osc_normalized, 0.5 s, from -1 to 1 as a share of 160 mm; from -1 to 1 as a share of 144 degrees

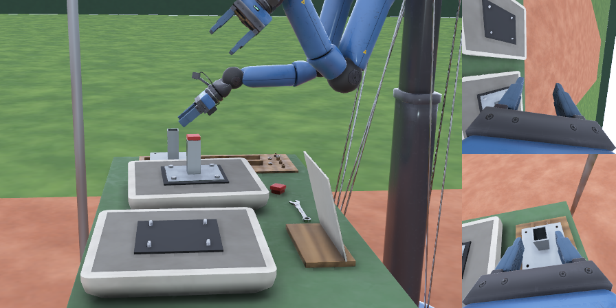R 639 -153 164, 76 0 -64, 0 -100 0, 64. L 551 387 475, 72 26 -64, 69 -17 71, 60. Base. Camera 701 1970 587, -10 -96 -25, -99 10 1

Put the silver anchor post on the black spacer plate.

[-0.004, -0.004, -0.061, 0.000, 0.000, 0.000, -0.37, 0.000, 0.000, 0.000, 0.000, 0.000, 0.000, -0.28, 0.000, 0.000, 0.000]
